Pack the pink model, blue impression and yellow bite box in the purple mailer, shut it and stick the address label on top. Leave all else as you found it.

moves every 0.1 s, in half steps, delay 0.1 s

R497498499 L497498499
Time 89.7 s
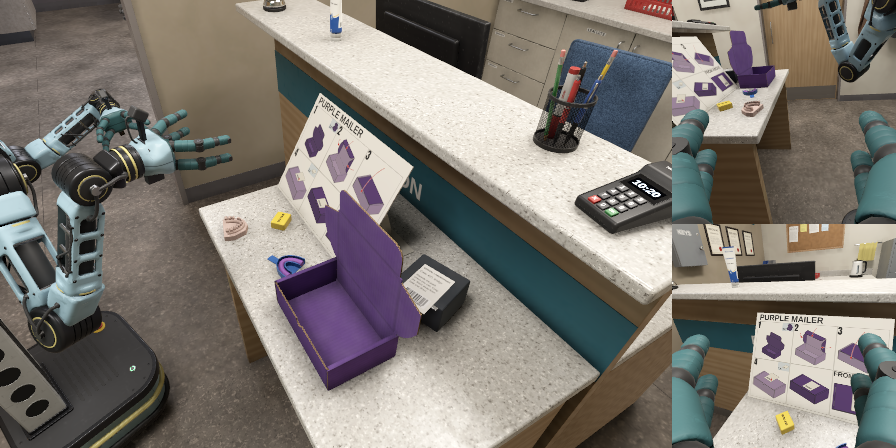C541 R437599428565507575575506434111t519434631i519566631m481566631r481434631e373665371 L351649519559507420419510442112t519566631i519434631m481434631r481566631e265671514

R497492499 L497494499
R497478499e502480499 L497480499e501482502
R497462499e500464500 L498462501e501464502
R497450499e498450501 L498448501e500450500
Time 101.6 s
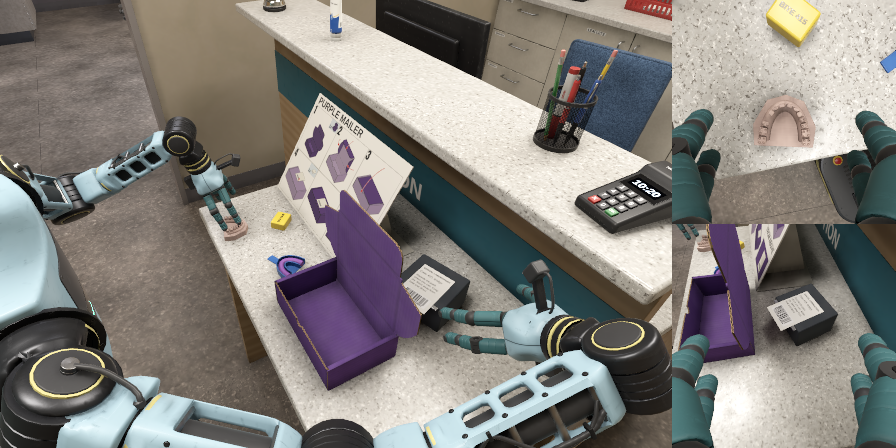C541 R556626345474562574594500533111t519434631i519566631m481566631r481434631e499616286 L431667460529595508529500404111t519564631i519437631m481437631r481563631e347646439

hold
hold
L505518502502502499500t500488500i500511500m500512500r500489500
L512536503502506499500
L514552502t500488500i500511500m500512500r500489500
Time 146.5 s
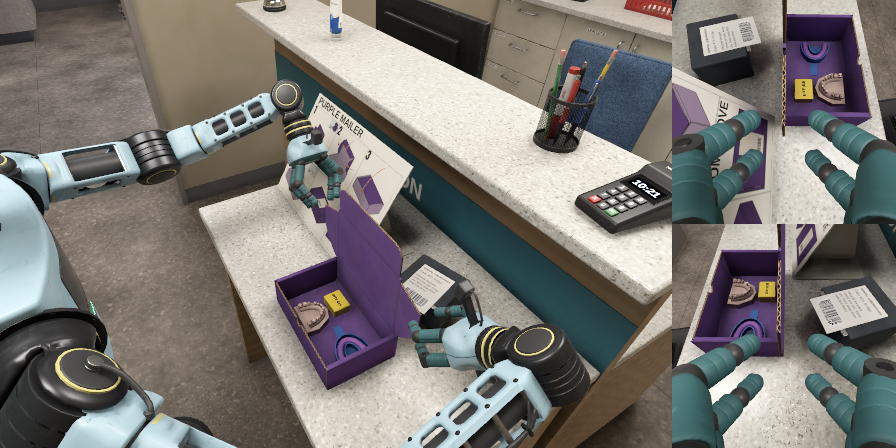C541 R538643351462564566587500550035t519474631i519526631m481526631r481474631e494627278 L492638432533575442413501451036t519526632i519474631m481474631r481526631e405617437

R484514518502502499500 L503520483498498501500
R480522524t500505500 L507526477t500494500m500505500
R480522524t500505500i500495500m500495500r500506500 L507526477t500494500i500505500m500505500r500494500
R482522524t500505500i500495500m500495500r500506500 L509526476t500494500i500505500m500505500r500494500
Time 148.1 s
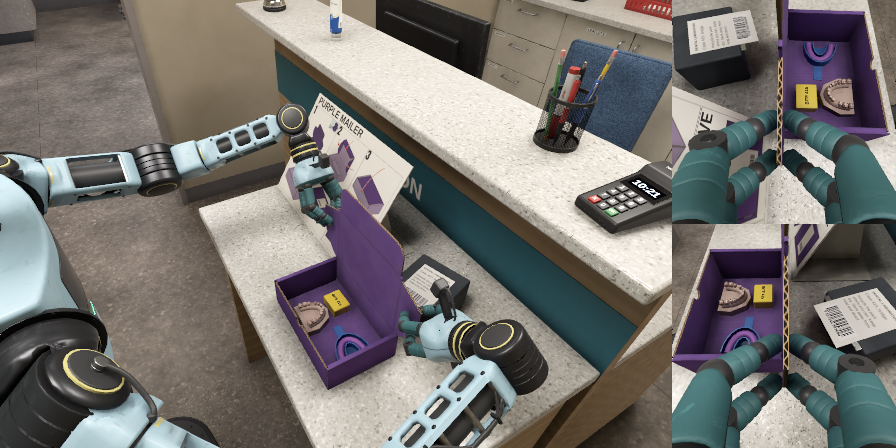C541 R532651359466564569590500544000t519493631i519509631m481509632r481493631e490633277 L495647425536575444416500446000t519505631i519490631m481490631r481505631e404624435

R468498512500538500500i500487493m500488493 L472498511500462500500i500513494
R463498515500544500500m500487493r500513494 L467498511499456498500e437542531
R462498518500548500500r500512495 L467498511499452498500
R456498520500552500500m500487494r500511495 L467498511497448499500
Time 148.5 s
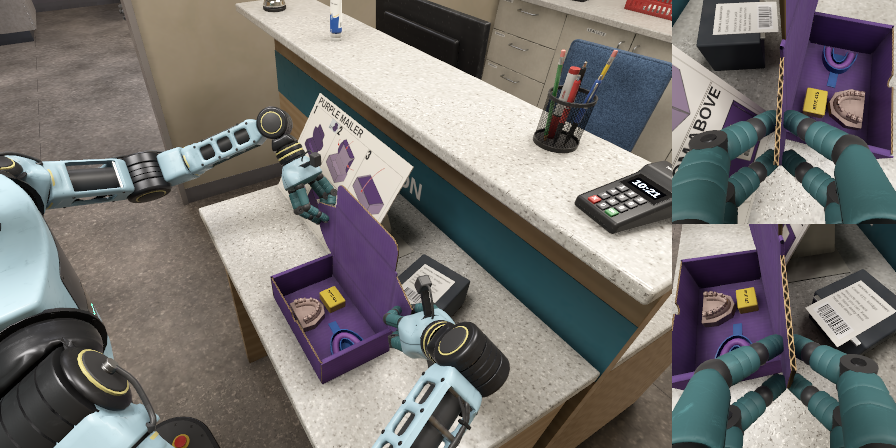C541 R528651362484565575598499521000t519494630i519508630m481510631r481496630e485634266 L491647427549575454431501428000t519505631i519491631m481490631r481504630e393632440

R454498524500554500500m500486494 L467498511498446501500
R452500529500556500500 L469498510498444501500
R450500534501558502500 L468500508498442501500
R449500537503558501500 L472500506497440499500r500491496
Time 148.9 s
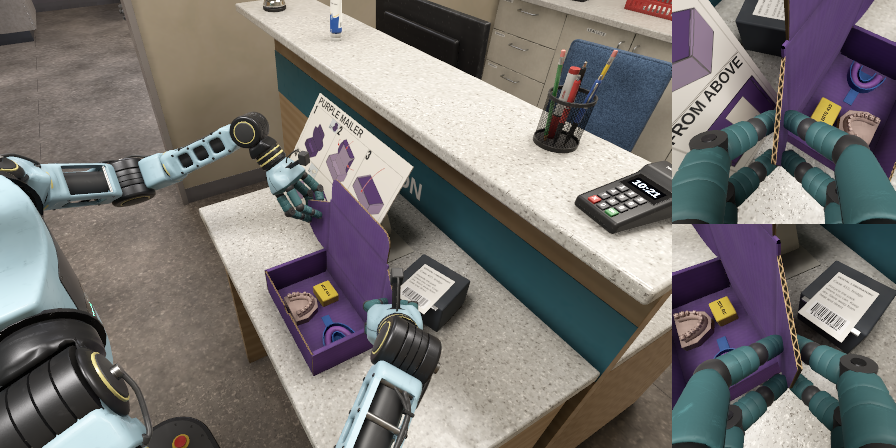C541 R521651366509565575599499488000t519493630i519508630m481510631r481496630e481631258 L486647430561575472458500409000t518505631i519491631m481490631r481504630e383637442

R449502541503560501500 L474500505497440499500
R450500545503560501500i500489495m500485493r500509496 L477500506499440498500
R452500549502562499500 L477500506499440498500
R452502549505560496500 L478502504502440495500
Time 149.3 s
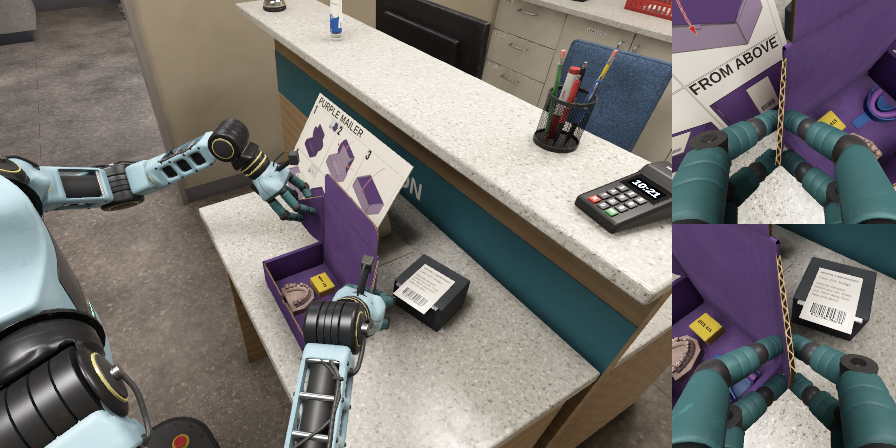C541 R512651373538565566587499451000t519494630i519508630m481510631r481496631e480638264 L481647431567574498497500400000t518505631i519491631m481490631r481504631e377640442

R451504547508560490500 L475504503504442489500
R449508543513556485500 L473506499504444485500
R449510541514554483500 L473508499506448480500
R452512540518548481500 L472510497506452475500
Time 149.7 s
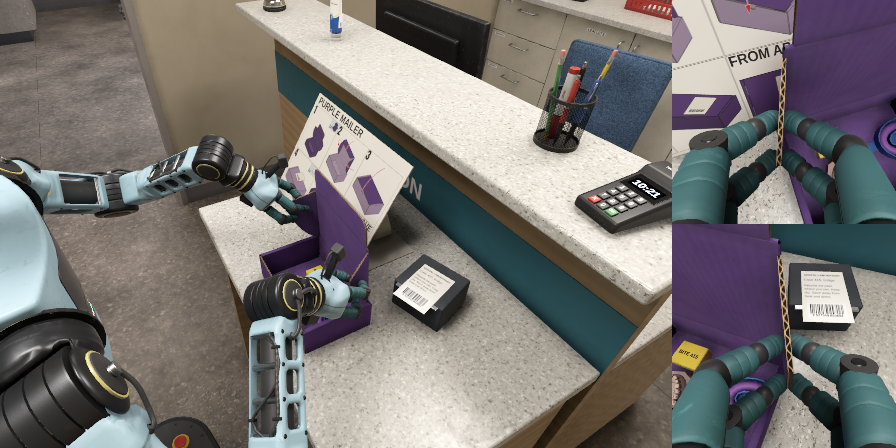C541 R506652379560558556569497428000t519494630i519508630m481510631r481496631e476652279 L478648432570569520526502403000t518505631i519491631m481490631r481504631e373645439

R454514539519544480500e455552580 L473512499508456474500
R458518533520540477500e458542566 L472516497507460472500
R461518529520534477500e459534554 L475516498508466470500
R464520523520522476500e467524529 L474518501511478471500
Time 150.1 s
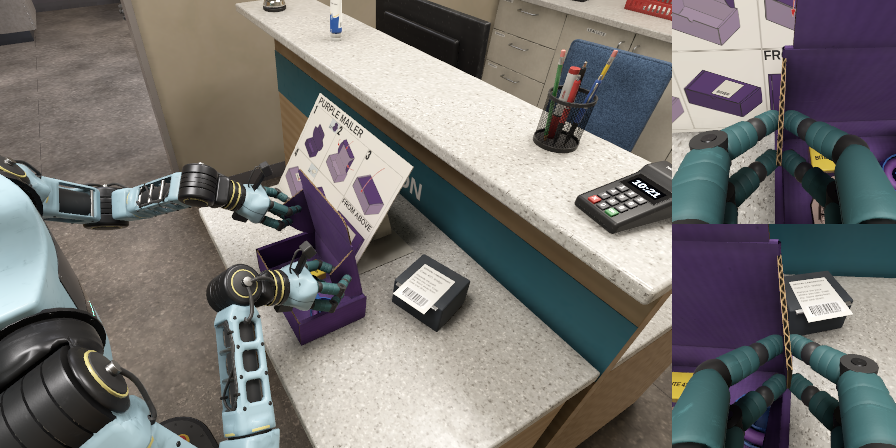C541 R500654385578544545550500413000t519494630i519508630m481510631r481496631e469660291 L473651432573556540548500412000t518505631i519491631m481490631r481504631e368651435

R470522516517510475500 L475520503513490472500
R477522506514504474500 L478520499514496474500e440510495
R482522499514500474500e478508477 L480520496512500474500
R488522497513500476500e473510475 L486518493513500476500
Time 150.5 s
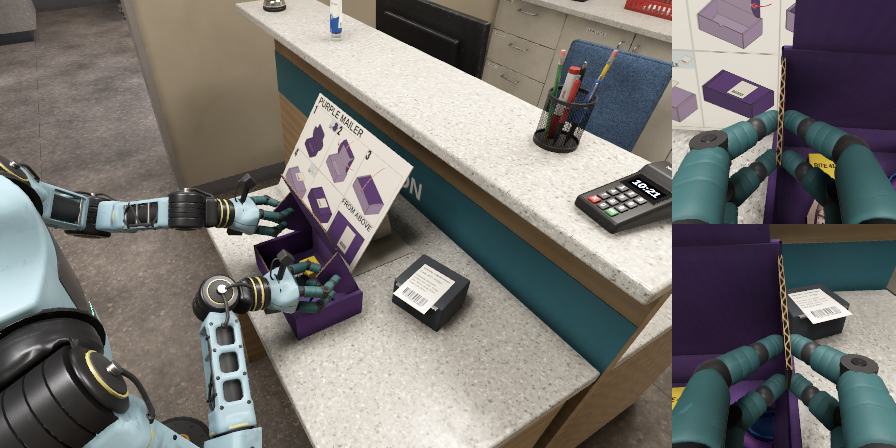C541 R496657387586527544545502411000t519494630i519508631m481510631r481496631e465662291 L470654433579540547552498415000t518505631i519491631m481490631r481504631e358654433

R489522496511498477500e471510476 L488518492511500477500
R491520495509500481500 L490516493510500480500
R492516497508500483500 L490514493509500482500e471518476
R495512498506500489500 Le481516478
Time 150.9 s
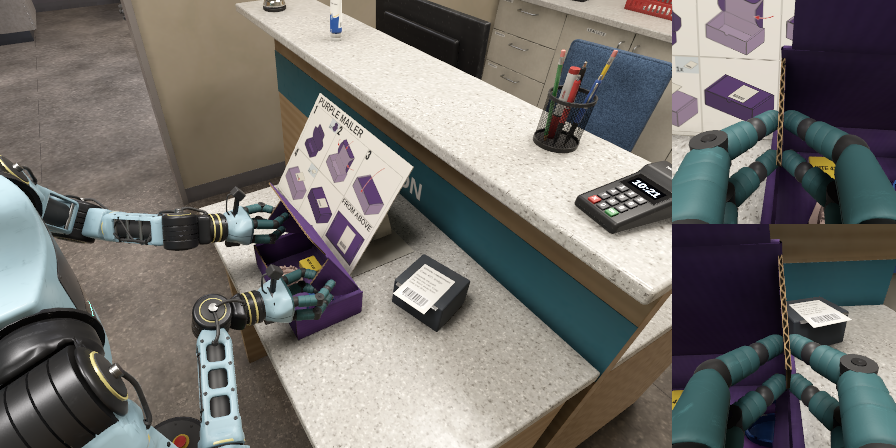C541 R494660386588514545546502411000t519494630i519508631m481510631r481496631e461663287 L468656432583527549552498414000t518505631i519491631m481490631r481505631e352656431

hold
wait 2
Lt500493497i500509496m500511495r500493497
Rt500506498i500487494m500485493r500509496 Lt500498499i500503499m500504499r500498499
Lt500501500i500499500m500499500r500501500e498506490
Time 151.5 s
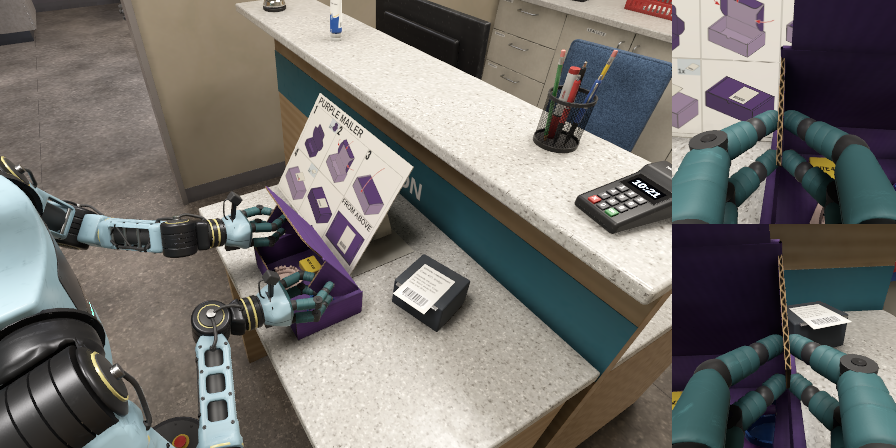C541 R494660386588511546546502411000t519494630i519508631m481510631r481496631e461663287 L468657432583525549552498414000t518505631i519491631m481490631r481505631e351657429

Lt500503500i500497500m500497500r500503500
Lt500505500i500495500m500495500r500505500
Lt500519499i500483499m500483499r500518500
Lt500528500i500472499m500469498r500528500
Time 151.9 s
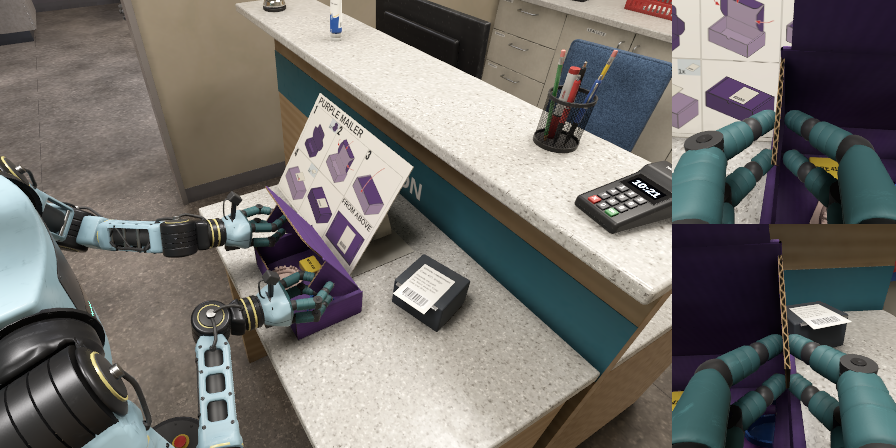C541 R494660386588511546546502411000t519494631i519508631m481510631r481495631e461663287 L468657432583525549552498414011t518512631i519485631m481483632r481510631e351658427

Lt500525500i500474500m500465497r500529500
Lt500517500i500484500m500483499
Lm500497500
hold
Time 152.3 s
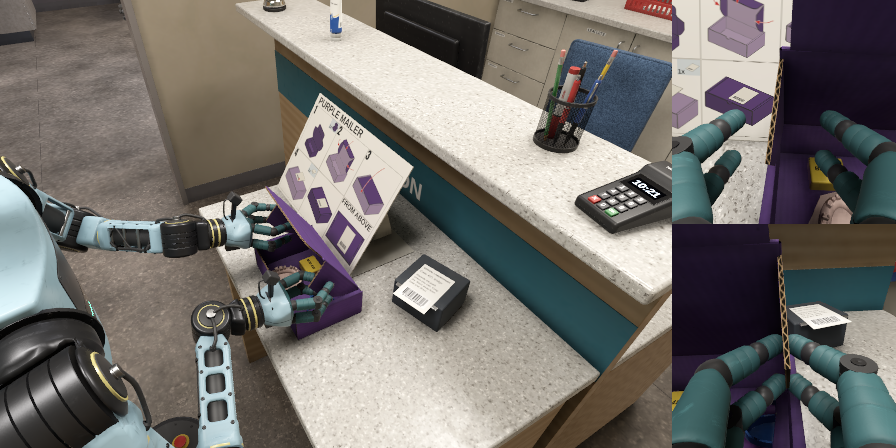C541 R494660386588511546546502411000t519493631i519508630m481510631r481495631e461663287 L468657432583525549552498414060t518538631i519461631m481456630r481537631e351658427

hold
hold
Le498506492
Lm500501500
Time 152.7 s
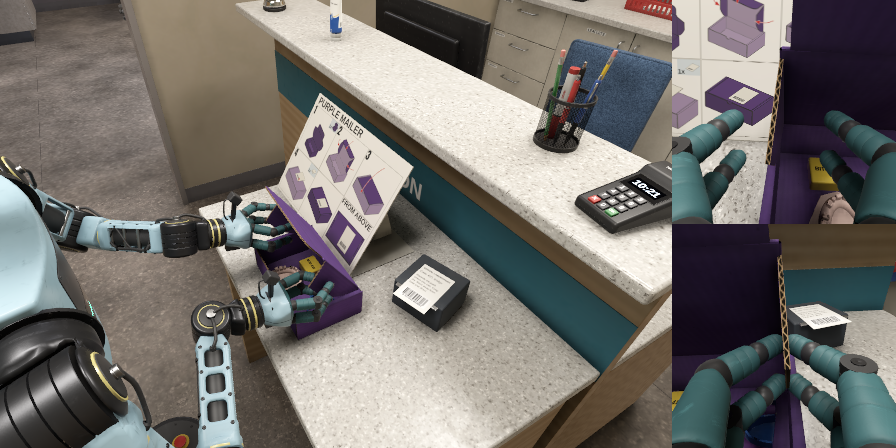C541 R494660386588511546546502411000t519493631i519508630m481510631r481495631e461663287 L468657432583525550552498414062t518539631i519461631m481460631r481539631e351658427

hold
L497500499
hold
L495500498
L480498490
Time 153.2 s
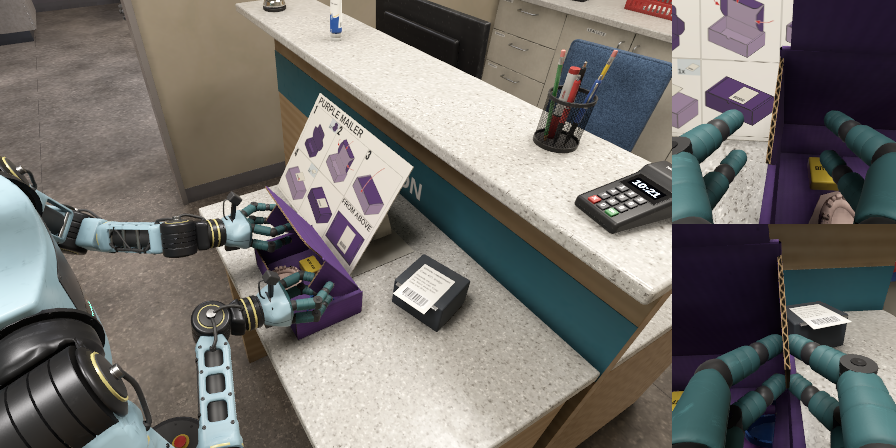C541 R494660386588511546546502411000t519493631i519508630m481510631r481495631e461663287 L468657432583525549552498414062t518539631i519461631m481460631r481539631e350658426

L462498480501502502500
L446496474501510511500
L440492475499520522500
L450486483500532538500
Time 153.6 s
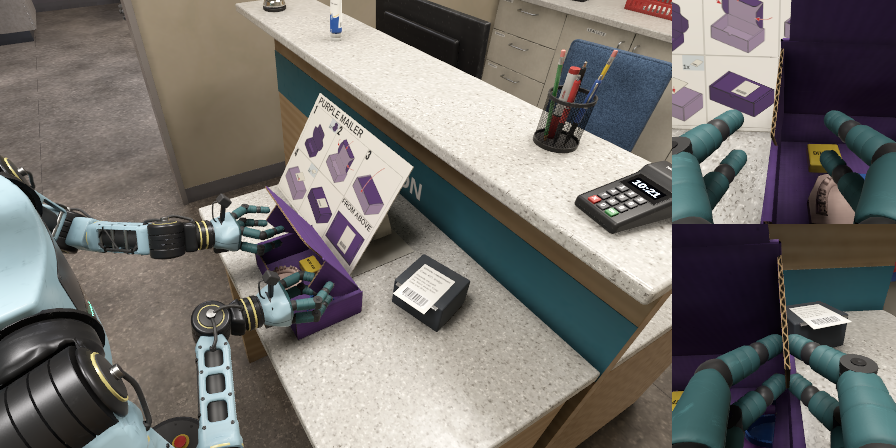C541 R494660386588511546546502411000t519493631i519508630m481510631r481495631e461663287 L460656428584529545547500412062t518539631i519461631m481460631r481539631e343656428

L464484494500542548500
Rt500507497i500488494m500484492 L476482500501550555500
L481480502499552555500
L482478504498552558500
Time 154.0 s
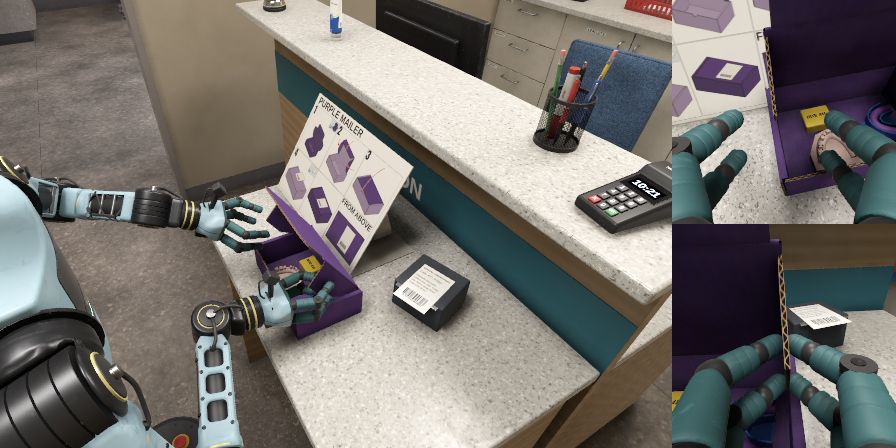C541 R494660386588511546546502411000t519494631i519508630m481509631r481495631e461663287 L455655427581554524522511403062t518539631i519461631m481461631r481539631e342642441

L482476504498552558500
L484476503498552558500
L484476503497552556500
L486472504497554556500
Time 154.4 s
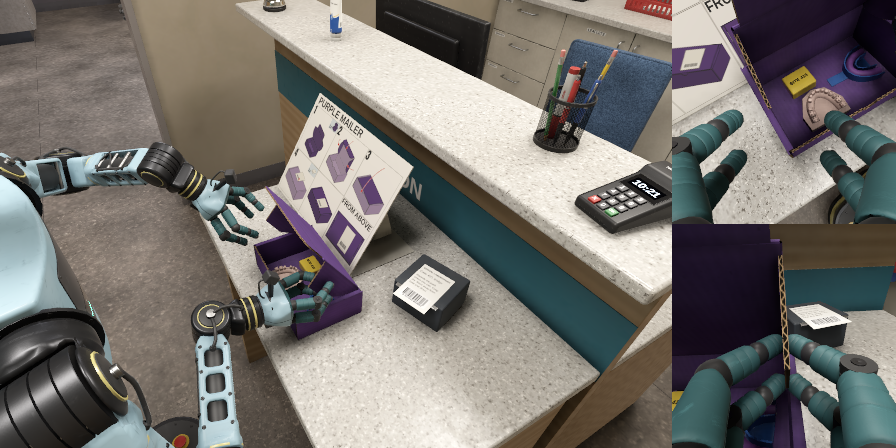C541 R494660386588511546546502411000t519494631i519508630m481509631r481495631e461663287 L452652427562578502489512401062t518539631i519461631m481461631r481539631e349632449

L492462506498556554500e586456524
L502436514495560546500e596448522
L513410523493564536500
L528382531488562521500
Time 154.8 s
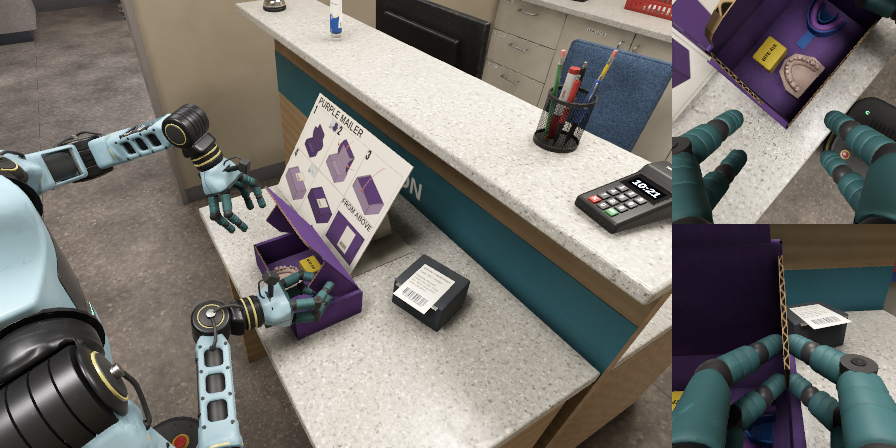C541 R494660386588511546546502411000t519494631i519508630m481509631r481495631e461664287 L451641430533593481450500413062t518539631i519461631m481461631r481539631e364625453

L543368531483556506500e599432500
L567370515479550492500e594422494
L589384492474546486500e602420482
L608414461472538482500
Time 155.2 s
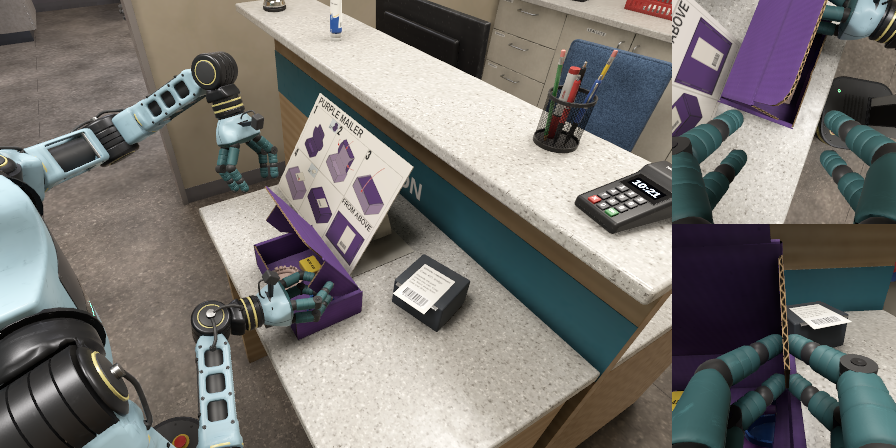C541 R494660386588511546546502411000t519494631i519508630m481509631r481495631e461663287 L461622433526589462428492431062t518539631i519461631m481461631r481539631e381612453

L618444437469532481500
L621470420469524481500
L618484417471520480500
L602490424475516483500
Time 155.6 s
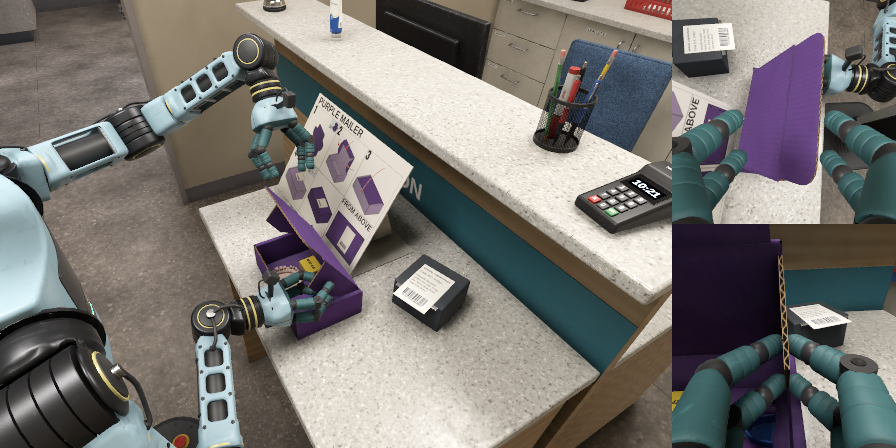C541 R494660386588511546546502411000t519494631i519508630m481509631r481495631e461663287 L481614421526577442416488446062t518539631i519461631m481461631r481539631e400607443

L582494438481512487500
L550498461489506490500
hold
L506500495
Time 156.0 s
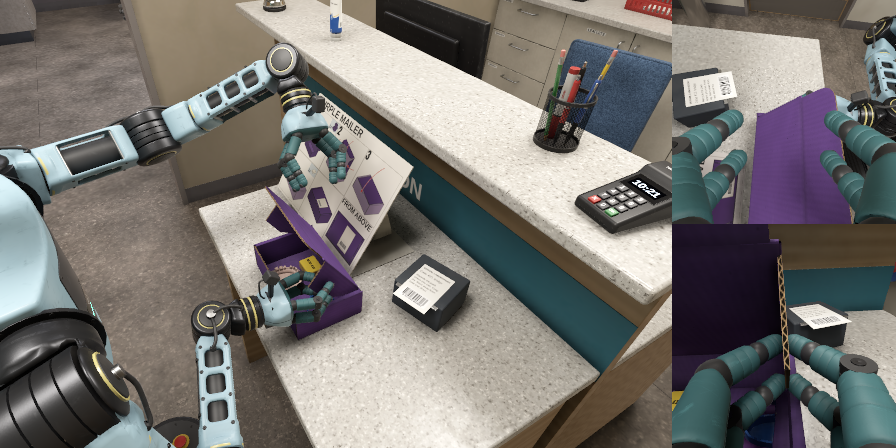C541 R494660386588511546546502411000t519493631i519508630m481509631r481495631e461663287 L492613413527570434413489453062t518539631i519461631m481461631r481539631e408605435

hold
hold
L495520498501500497500
L489540496502500495500
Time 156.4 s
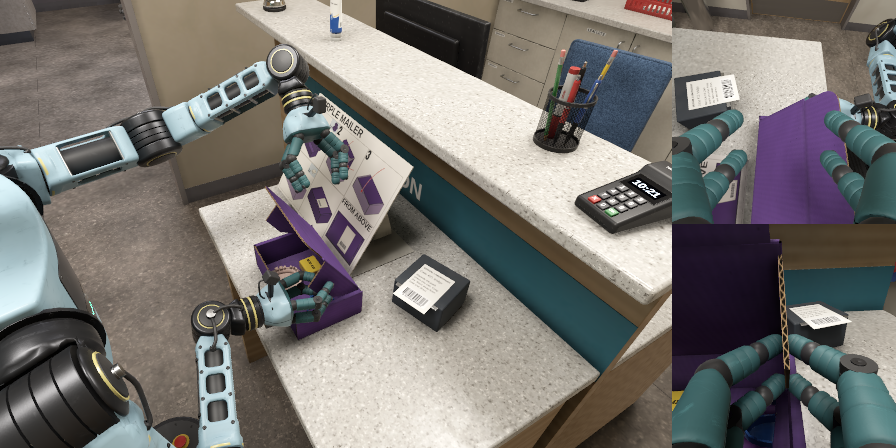C541 R494660386588511546546502411000t519493631i519508630m481509631r481495631e461663286 L492614413528570434413490452062t518539631i519461631m481461631r481539631e408606436

L485554496503500497500
L481556493500500500500
L474544488498500505500
L467532482495500509500e474526516
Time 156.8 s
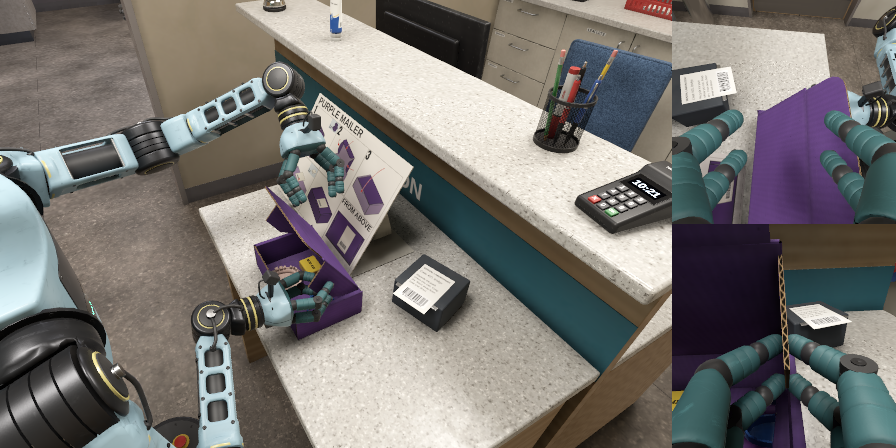C541 R494660386588511546546502411000t519494631i519508630m481509631r481495631e461663286 L490623412528570435413491452062t518539631i519461631m481461631r481539631e404614438

L462526480494500511500e474522516
L462528480492500512500e479524512
L467536482493500514500
L474542486493500514500
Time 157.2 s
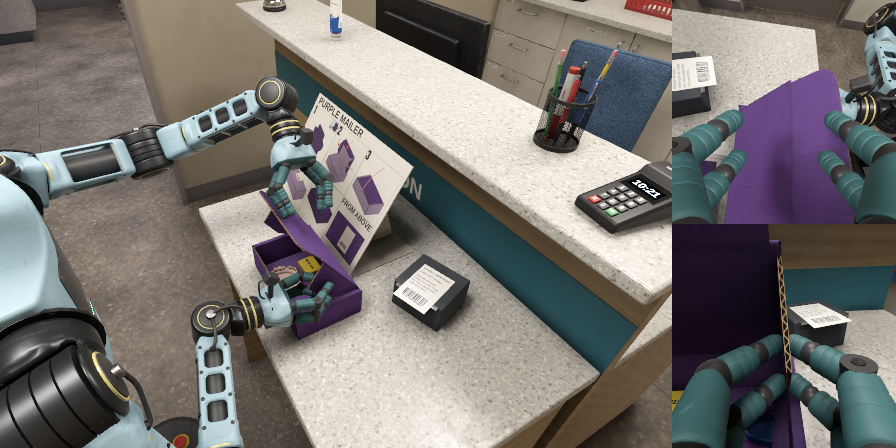C541 R494661386588511546546502411000t518493631i519507630m481509631r481495631e461663286 L484628409524570432414483452062t518539631i519461631m481461631r481537631e400618441

L482548489492502512500r500503501
L489552494492502512500r500503501
Ri500490496 L497552497494500511500r500504501
L503550501494500511500
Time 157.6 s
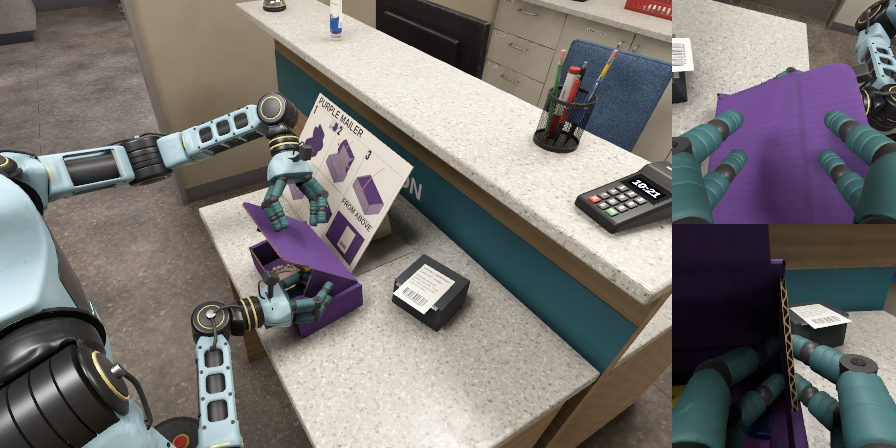C541 R494661386588511546546502411000t518493631i519507630m481509630r481495631e461663286 L482636408518568429415474453062t518539631i519461631m481461631r481538631e399622440

L509550505494500511500r500503500
L515546509494500511500
L520542510495500513500
L523540511496500511500r500497500
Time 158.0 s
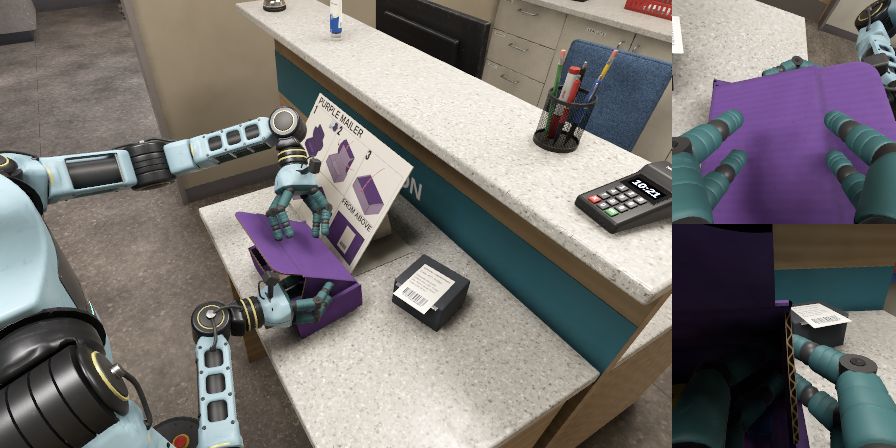C541 R494661386588511546546501411000t517493631i519507630m481509630r481494632e461663286 L484643409513566426418465455062t518539631i519461631m481461631r481547631e403622436

Lr500493500
L508518503r500489501
Lr500483501
Lr500480502
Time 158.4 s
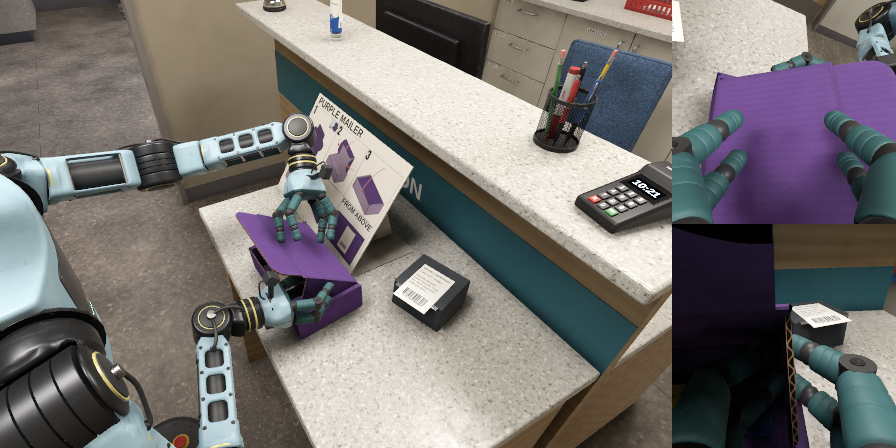C541 R494661386588511546546501411000t517493631i519507630m481509630r481494632e461663286 L486646410510565424419461456062t518539631i519461631m481461631r481554629e407620434

Lr500476501
Lr500474501
Rt501504499i500495498m500492497r500506498 L500504500r500471501
Rt501500500i500501500m500501500r500501500 L499500498r500469500
Rt500498500i500502500m500502500r500498500 L500496500r500467499
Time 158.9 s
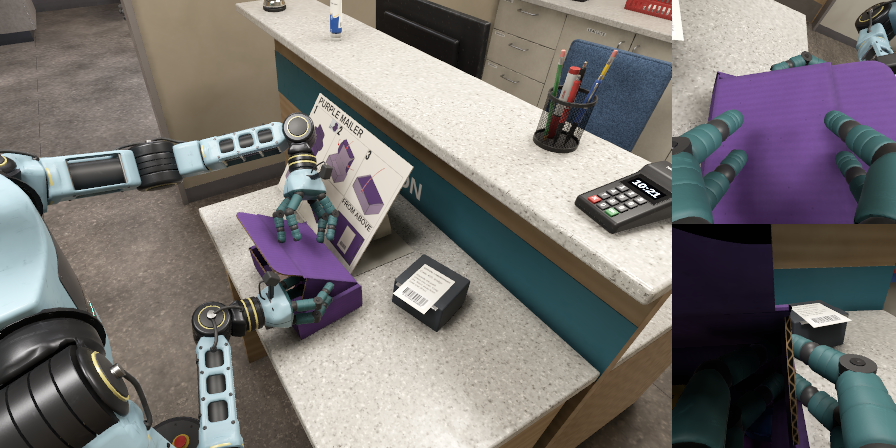C541 R494661386588511546546501411000t516492631i519508631m481509631r481494632e461663286 L486646410509565425420460456062t518539631i519461631m481461631r481550631e407620434

Rt501496500i500504500m500504500r500496500 L503494501r500467498
Rt501493500i500506500m500505500r500489500 L504492500504498494500r500475497
Rt501493500i500507500m500507500r500491499 L505492502r500484497
Rt501496500i500504500m500504500r500494499 L506490504503500492500r500491498
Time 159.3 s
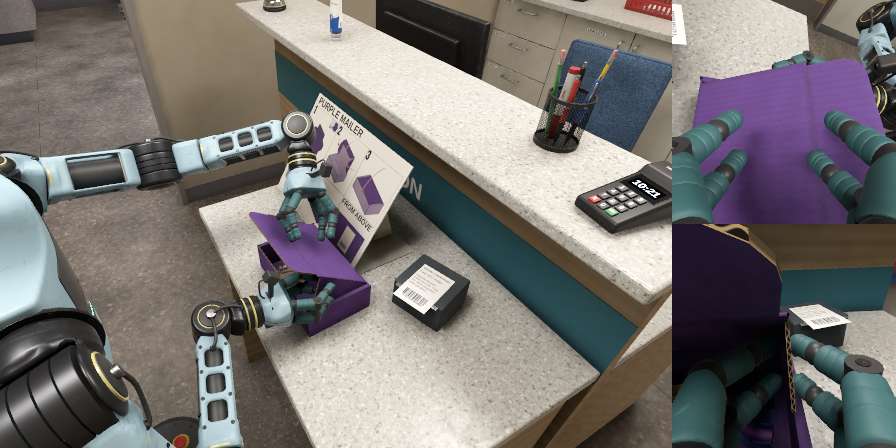C541 R494661386588511546546502411011t517486631i519513631m481515631r481487632e461663287 L486644410511566426419462455062t518539631i519461631m481461631r481525630e407619434

Rm500500499 L509486505505500491500r500497499
Rt501500500m500498500 L512478508507500486500r500501500
L518472509508500483500r500504501
L520466510509500481500r500506501
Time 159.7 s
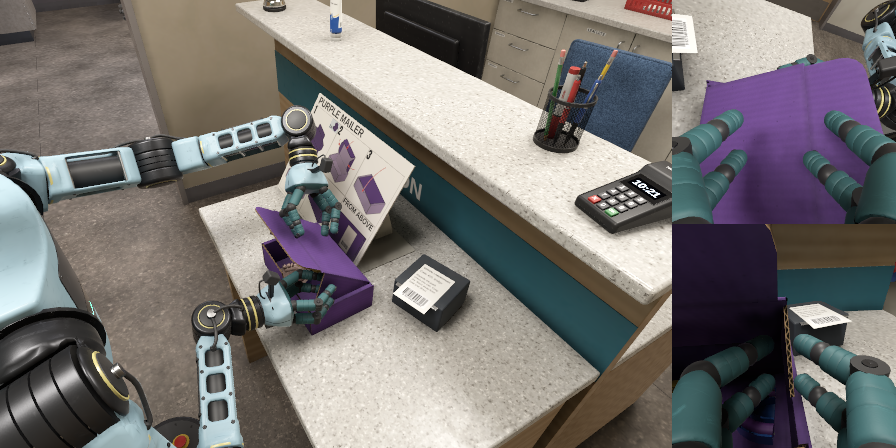C541 R494661386588511546546502411014t518485631i519515631m481515631r481485631e461663287 L489641411515567428417469454062t518539631i519461631m481461631r481525630e407618434

L523464511510500480500r500508501
L522464510511500482500r500510501
L520468510509498482500r500511501
L515476509507500486500r500509500
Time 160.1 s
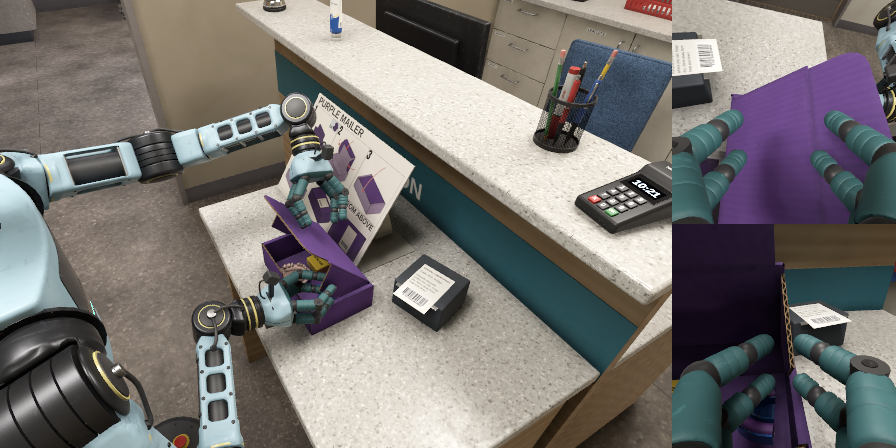C541 R494661386588511546546502411014t519485631i519515631m481515631r481485631e461663287 L493636413522570432414481453062t518539631i519461631m481461631r481534631e408614434

L510482507506500489500
L506490504
L503494501r500501500
hold
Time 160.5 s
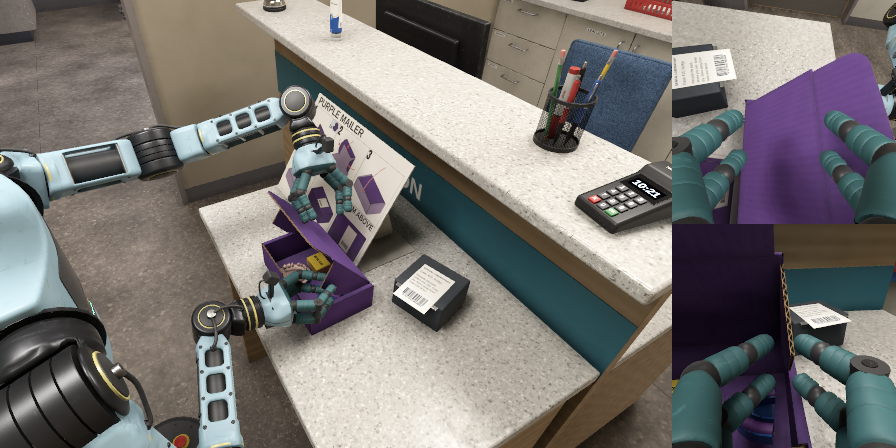C541 R494661386588511546546502411014t519485631i519515631m481515631r481485631e461663287 L495634415526570433413486452062t518539631i519461631m481461631r481539631e408613434

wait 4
R499500498
hold
hold
R499500498497494499500t500496500i500504500m500504500r500496500 L499484498
R500498496496488495500 L500466500
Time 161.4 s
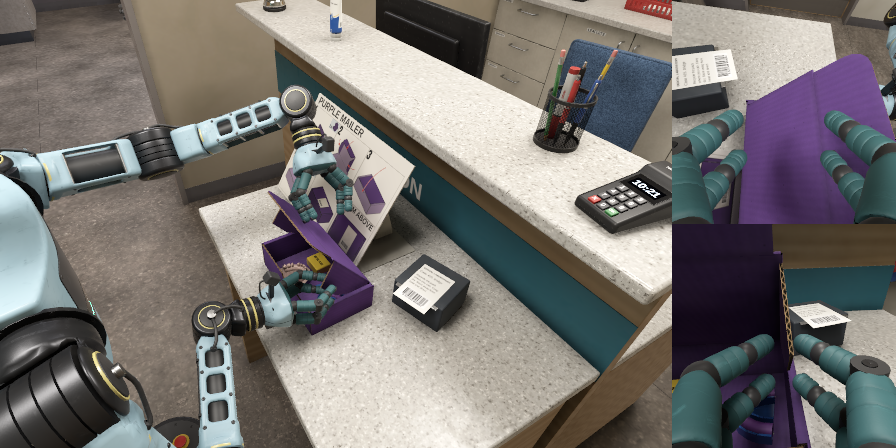C541 R494661386588511546546502411015t519484631i519516631m481515631r481484631e461663286 L495633415526570433413486452062t518539631i519461631m481461631r481539631e408613434

R504498494493484494500 L500444500
R506500495492482493500e514486467 L497428499501498497500
R514500502495484494500e502494475 L488424492504498494500
R522502510496486495500e492500484 L477428489505498491500
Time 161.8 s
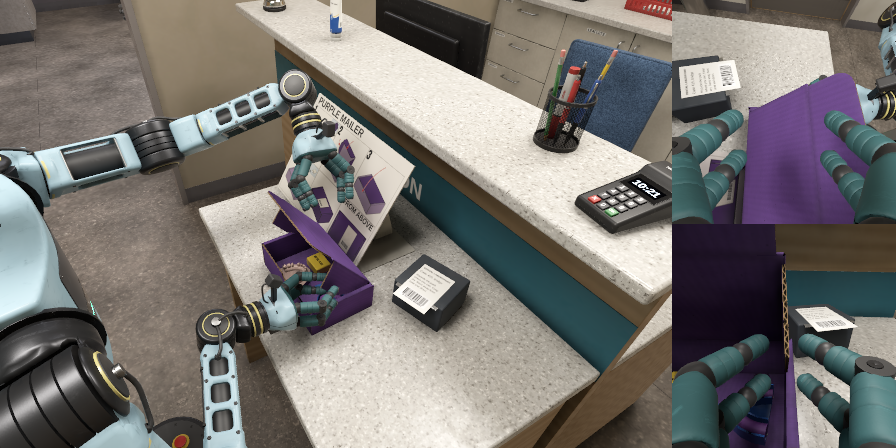C541 R496661386583510554555496416022t519481631i519519631m481519631r481481631e463661281 L495623414527570434413488452062t518539631i519461631m481461631r481539631e409608434

R528500513498490496500e493502494 L472442487505500491500
R526502514497492497500e496502500 L475458489
R518500509 L485476491
L491490495499500498500
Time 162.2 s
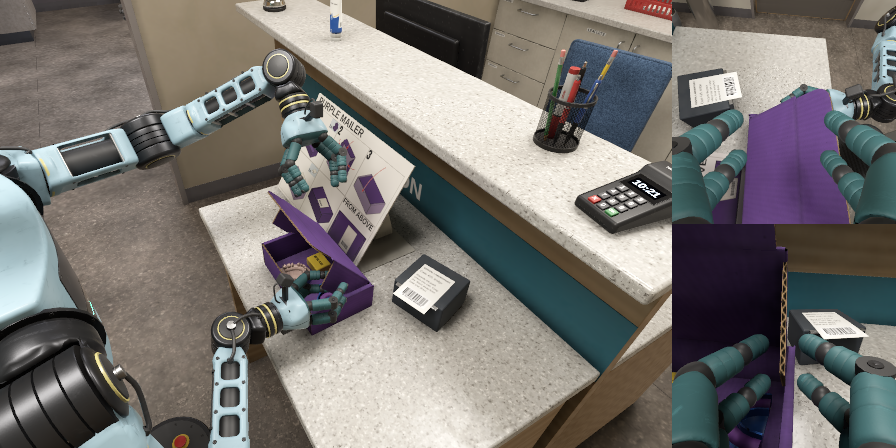C541 R500661388581510558559494419022t519481631i519519631m481519631r481481631e462661280 L491614413530571436413492451062t518539631i519461631m481461631r481539631e406607437

hold
hold
L497498499
hold
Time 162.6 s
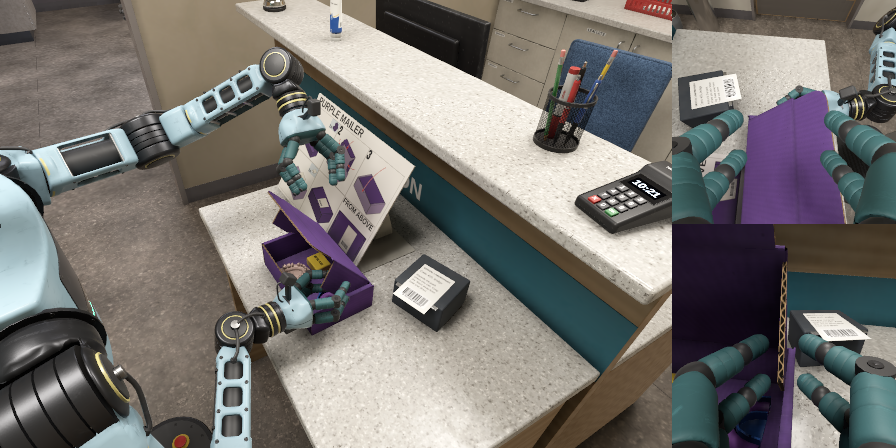C541 R500661388581510558559494420022t519481631i519519631m481519631r481481631e462661280 L491614413530570436413493451062t518539631i519461631m481461631r481539631e406608438

Rt500505500i500496500m500495500r500505500
Re489504501
Rt500505500i500496500m500495500
Rt500505500i500496500m500495500r500505500
Rt500505500i500496500m500495500r500505500
